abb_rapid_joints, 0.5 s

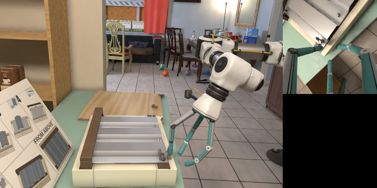R joints 99 2 -96 113 64 -84 -88, 518 224 84, 39 15 -91, -84 -33 -42, 52, tips 0 -30 199, 29 17 199, -29 17 199. Torso joints 260. Base. Camera 517 855 483, 18 -93 -32, -98 -21 4
MoveAbsJ [98.8,2.2,-95.8,113.2,64.4,-84.5,-87.8], vmax, fine, tool0;
g_MoveTo 52.4;
Set_thumb [0.0,-30.5,198.9];
Set_index [29.4,16.8,199.4];
Set_middle [-28.8,17.0,199.2];
Set_torso [260.3];
Set_base [0.0,0.0,0.0];

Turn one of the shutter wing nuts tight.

MoveAbsJ [98.6,1.8,-95.7,108.2,64.8,-82.5,-92.2], vmax, fine, tool0;
g_MoveTo 54.9;
Set_thumb [0.0,-33.3,199.5];
Set_index [29.2,16.3,199.5];
Set_middle [-28.6,16.6,199.3];
Set_base [-0.1,0.0,0.0];
